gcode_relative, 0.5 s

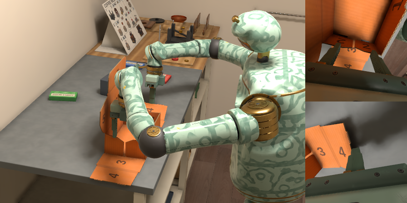R 513 -276 900, -1 17 -99, -2 -99 -17, 0. L 514 121 947, 0 -1 -100, -100 0 0, 76. Base. Camera 147 1577 1781, 17 -89 -42, -98 -22 5

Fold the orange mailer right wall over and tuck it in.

T1 G91 G1 X0.3 Y21.0 Z50.9 A12.1 B-0.1 C-0.3 S0.3
T2 G91 G1 X0.0 Y0.0 Z0.0 A0.0 B0.0 C0.0 S75.4
